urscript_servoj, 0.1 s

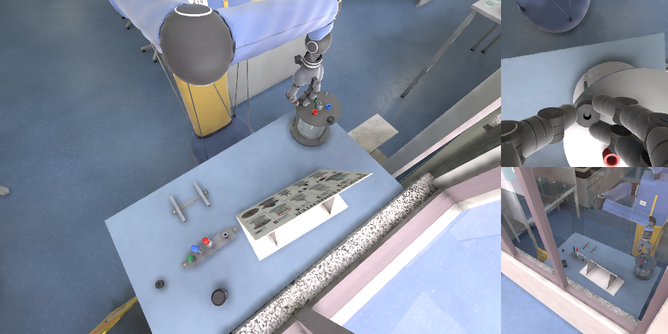R joints 104 6 -102 116 -74 8 122, 542 154 196, 0 0 -100, 20 98 0, 13, tips 0 -19 176, 15 18 178, -15 16 177. Torso joints 789. Base. Camera 962 -373 922, -35 24 -90, 55 83 0
servoj([1.8170, 0.0964, -1.7758, 2.0303, -1.2988, 0.1386, 2.1271])
rq_move(233)
set_thumb([0.000, -0.019, 0.176])
set_index([0.015, 0.018, 0.178])
set_middle([-0.015, 0.016, 0.177])
set_torso([0.789])
set_base([0.000, 0.000, 0.0000])

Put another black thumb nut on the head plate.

servoj([1.8073, 0.0989, -1.7668, 2.0318, -1.3079, 0.1306, 2.5415])
rq_move(255)
set_thumb([0.000, -0.002, 0.169])
set_index([0.015, 0.002, 0.171])
set_middle([-0.015, 0.007, 0.174])
set_base([0.000, 0.000, -0.0001])
